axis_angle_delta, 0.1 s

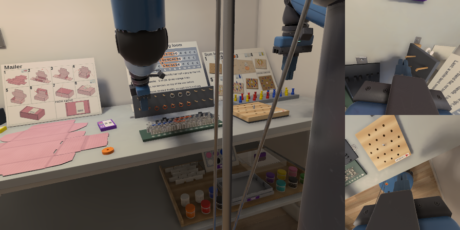R 435 -187 163, 14 0 -99, 0 -100 0, 2. L 574 326 57, 42 6 -91, 86 29 42, 2. Base. Camera -223 172 250, 96 4 -28, 2 -100 -8

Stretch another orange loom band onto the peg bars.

right position: 0.0 0.0 0.0; rotation: 0.32 -0.95 -0.03 0.1; gripper: 0.6
left position: -1.2 -0.6 0.0; rotation: -0.34 0.71 0.62 4.9; gripper: 0.6
base: 0.0 0.0 0.0
